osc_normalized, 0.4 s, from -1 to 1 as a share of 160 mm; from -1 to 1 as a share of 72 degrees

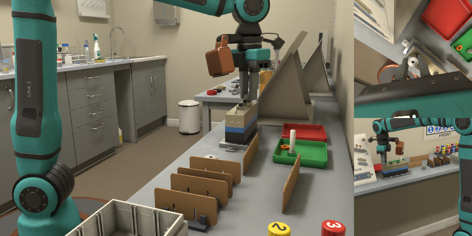R 477 432 101, 0 0 -100, 96 -27 0, 26. Camera 952 -253 244, -73 65 -24, 67 74 -4

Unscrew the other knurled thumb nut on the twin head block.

[-0.001, 0.002, -0.001, 0.000, 0.002, 0.630, 0.63]
